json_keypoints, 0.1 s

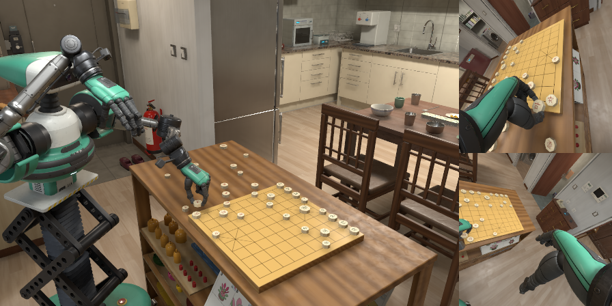R 466 -171 428, 0 0 -100, 100 0 0, 96, tips 15 -12 123, 21 106 124, 4 106 125, -13 107 122, -28 104 102. L 539 95 69, 0 -1 -100, -100 3 0, 14, tips 15 -25 124, 15 -65 125, 7 -45 63, -10 -43 56, -22 -42 51. Base. Camera 1076 -924 751, -35 85 -40, 93 37 -2
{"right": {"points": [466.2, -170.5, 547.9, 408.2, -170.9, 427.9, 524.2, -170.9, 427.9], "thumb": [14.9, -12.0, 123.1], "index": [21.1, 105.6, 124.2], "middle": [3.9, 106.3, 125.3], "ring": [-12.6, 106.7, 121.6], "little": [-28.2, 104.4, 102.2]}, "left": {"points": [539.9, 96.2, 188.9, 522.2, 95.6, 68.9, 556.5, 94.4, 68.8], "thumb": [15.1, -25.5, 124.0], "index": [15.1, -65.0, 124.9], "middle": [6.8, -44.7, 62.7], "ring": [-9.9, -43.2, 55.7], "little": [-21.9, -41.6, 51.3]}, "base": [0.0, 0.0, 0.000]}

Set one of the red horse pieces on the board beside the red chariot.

{"right": {"points": [466.4, -171.0, 547.7, 408.3, -171.2, 427.8, 524.3, -171.2, 427.7]}, "left": {"points": [567.9, 56.0, 186.3, 558.3, 54.5, 66.3, 578.4, 56.5, 66.4], "thumb": [16.0, -37.1, 121.3], "index": [16.7, -54.2, 122.0], "middle": [6.8, -44.6, 63.2], "ring": [-10.1, -42.6, 55.8], "little": [-21.2, -40.9, 51.2]}, "base": [0.1, 0.0, 0.000]}
